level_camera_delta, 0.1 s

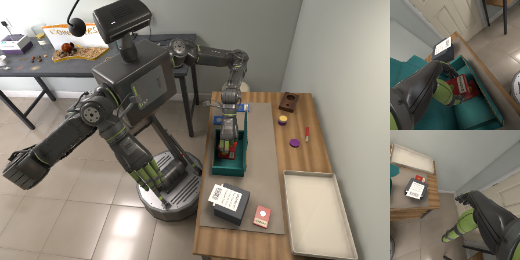R -197 589 354, 0 100 0, 74 0 -68, 96, tips 15 -12 123, 21 106 124, 4 106 125, -13 107 122, -28 104 102. L 58 864 633, 0 100 -1, 13 1 99, 52, tips 15 -12 124, 24 -77 125, 6 -80 125, -10 -43 56, -22 -42 51. Base. Camera 1764, -7 76 64, 100 9 0

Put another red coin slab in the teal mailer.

R500500500 L501511500500500500486t501482498i498508499m500509498r500500500l500500500
